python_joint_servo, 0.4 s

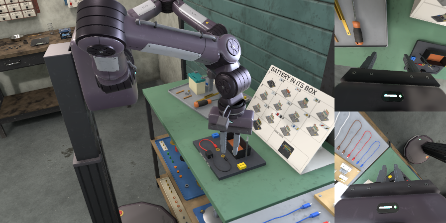R joints 5 131 -14 121 -61 31 62, 355 -430 294, 0 1 -100, -87 50 1, 21. L joints 110 23 -128 89 -62 25 -11, 510 135 160, -10 -3 -99, 25 -97 0, 78. Torso joints 841. Base. Camera 109 -1017 814, 12 84 -52, 98 -19 -8
right.servo_j([0.092, 2.290, -0.242, 2.109, -1.064, 0.547, 1.081])
right.gripper.move(0.021)
left.servo_j([1.920, 0.398, -2.231, 1.546, -1.075, 0.432, -0.193])
left.gripper.move(0.078)
torso.move(0.841)
base.move(0.000, 0.000, 0.000)

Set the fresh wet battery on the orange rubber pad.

right.servo_j([0.092, 2.290, -0.242, 2.108, -1.064, 0.547, 1.079])
left.servo_j([1.909, 0.632, -2.226, 1.588, -1.174, 0.302, -0.907])
